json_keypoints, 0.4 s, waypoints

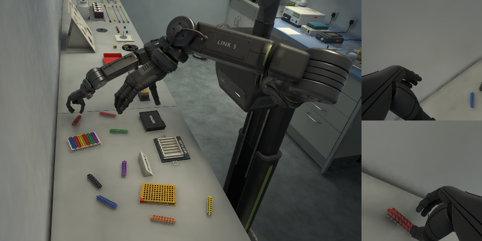R 650 -377 55, 0 0 -100, 88 -47 0, 25, tips 13 21 104, 20 58 105, 5 59 105, -9 34 56, -18 33 50. L 534 197 430, 0 0 -100, -100 0 0, 81, tips 13 10 103, 18 -89 104, 3 -90 105, -11 -90 102, -24 -88 86. Base. Camera 709 784 810, -37 -74 -56, -92 37 12
{"right": {"points": [650.6, -376.5, 175.1, 630.6, -366.6, 55.1, 670.1, -387.4, 55.1], "thumb": [12.6, 21.0, 103.7], "index": [19.6, 58.1, 105.0], "middle": [5.3, 58.5, 104.8], "ring": [-8.6, 33.7, 55.6], "little": [-18.4, 33.0, 50.0]}, "left": {"points": [533.8, 196.9, 550.2, 483.3, 196.9, 430.3, 583.9, 197.0, 430.1], "thumb": [12.6, 10.3, 103.3], "index": [17.7, -89.0, 104.3], "middle": [3.4, -89.5, 105.2], "ring": [-10.5, -90.1, 102.1], "little": [-23.7, -87.9, 85.7]}, "base": [0.0, 0.0, 0.000]}

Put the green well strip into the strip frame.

{"right": {"points": [649.7, -377.8, 135.3, 629.3, -366.7, 15.1, 671.5, -389.4, 15.4], "thumb": [12.3, 18.7, 103.9], "index": [19.6, 59.4, 105.1], "middle": [5.3, 59.7, 104.9], "ring": [-8.6, 33.9, 56.0], "little": [-18.2, 33.0, 50.5]}, "left": {"points": [534.1, 196.8, 550.1, 483.5, 196.9, 430.2, 584.1, 197.0, 430.0]}, "base": [-0.2, -0.1, 0.000]}
